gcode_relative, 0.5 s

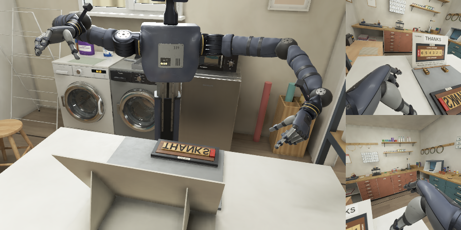R 442 -404 432, 74 21 -64, 51 -80 33, 96, tips 15 -12 123, 21 106 124, 4 106 125, -13 107 122, -28 104 102. L 595 347 178, -18 -68 -71, -97 26 0, 72, tips 15 12 123, 15 -105 124, 6 -44 74, -10 -41 66, -22 -39 60. Base. Camera 1309 -81 627, -89 8 -45, 7 100 3

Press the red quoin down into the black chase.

M2
